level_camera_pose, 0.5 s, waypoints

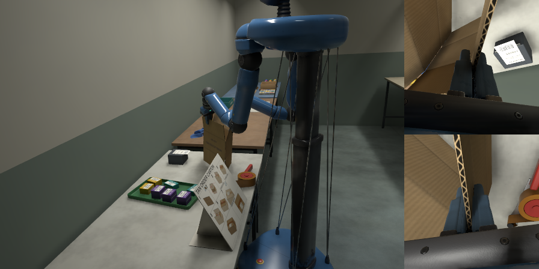R 150 573 1845, -33 94 7, 92 34 -21, 9. L 7 528 1919, -3 91 40, -89 16 -43, 8. Base. Camera 850, -2 30 95, 100 7 0
R537643711467594507592534479009 L502632730497591540411516457008 B500500500

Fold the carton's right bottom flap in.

R543643714471594520576535445000 L485637726520576562437558449000
